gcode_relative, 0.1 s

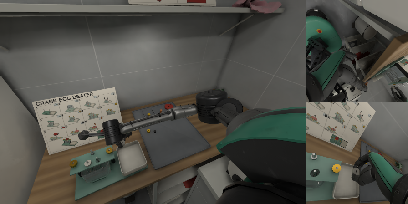R 448 -124 1009, -1 -1 -100, 88 -48 0, 18, tips 15 29 124, 23 60 125, 6 63 125, -10 43 56, -22 42 51. L 275 231 834, 37 -91 18, -12 15 98, 96, tips 15 12 123, 21 -106 124, 4 -106 125, -13 -107 122, -28 -104 102. Base. Head -34 36. Camera 75 -49 1502, 67 -45 -59, -56 -83 0

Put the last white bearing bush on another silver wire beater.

T1 G91 G1 X1.4 Y22.1 Z4.8 A0.0 B0.0 C0.0 S3.3
